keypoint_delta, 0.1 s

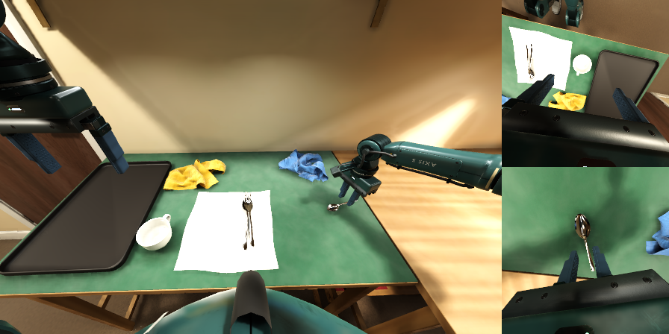R 330 465 387, 0 100 -1, -37 1 93, 28. L -282 186 227, 0 100 0, -100 0 0, 110. Base. Head 0 40. Camera 1311, 0 64 77, 100 0 0

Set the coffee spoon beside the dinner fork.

R500505500500500500500500500 L500500500
